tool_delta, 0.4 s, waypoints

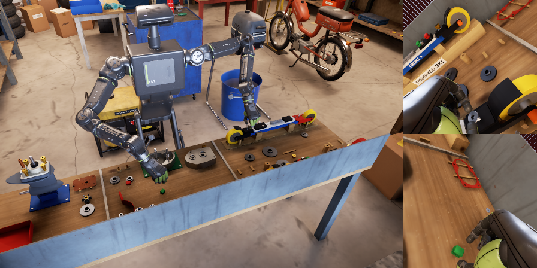R -183 1017 887, 0 100 0, 89 0 -45, 17, tips 15 24 124, 15 69 125, 6 44 74, -10 40 66, -21 39 59. L 282 984 1265, 0 100 0, -37 0 93, 8, tips 17 -27 107, 19 -57 109, 6 -44 65, -10 -42 58, -22 -41 52. Base. Camera 1089, 1 64 77, 100 -1 0

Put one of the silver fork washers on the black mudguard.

R500500500500500500501t500500500i500500500m500500500r499500500l500500500 L499498501501495500492t500497498i500505497m500500500r500500500l500500500 B500500500
